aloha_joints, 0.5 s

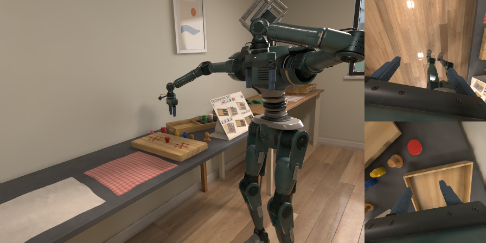R joints 96 83 -122 65 -78 67 -20, 357 -654 949, 0 -1 -100, 0 -100 1, 64. L joints 118 68 -91 117 -69 106 -127, 359 293 1222, 0 0 -100, 1 -100 0, 110. Torso joints 501. Base. Camera 996 1000 1336, -38 -89 -25, -91 41 -8
[2.054, 1.183, -1.593, 2.049, -1.203, 1.857, -2.215, 1.00, 1.675, 1.450, -2.128, 1.133, -1.367, 1.169, -0.356, 0.58, 0.501, 0.000, 0.000, 0.000]

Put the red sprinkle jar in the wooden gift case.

[2.055, 1.184, -1.593, 2.050, -1.202, 1.857, -2.214, 1.00, 1.461, 1.128, -2.084, 0.774, -1.150, 1.120, -0.433, 0.58, 0.501, 0.000, 0.000, 0.000]
